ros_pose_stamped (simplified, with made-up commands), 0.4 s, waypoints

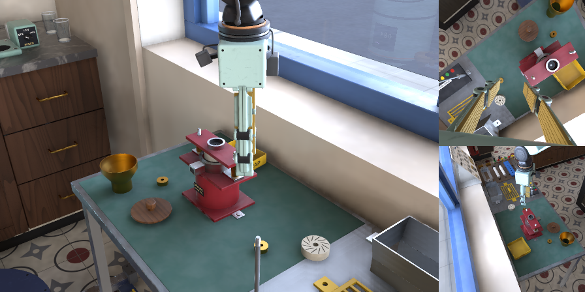R 567 -720 201, 1 -2 -100, 67 74 -1, 71. Base. Camera 67 -1357 677, 49 72 -49, 82 -57 -2
pose: {position: {x: 0.5670, y: -0.7205, z: 0.2006}, orientation: {x: 0.358, y: 0.933, z: -0.007, w: 0.009}}
gripper: {position: 0.0710}
base: {forward: 0.0000, left: 0.0000, turn_left: 0.000}

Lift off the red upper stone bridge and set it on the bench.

pose: {position: {x: 0.5830, y: -0.6191, z: 0.2306}, orientation: {x: 0.601, y: 0.799, z: -0.002, w: 0.001}}
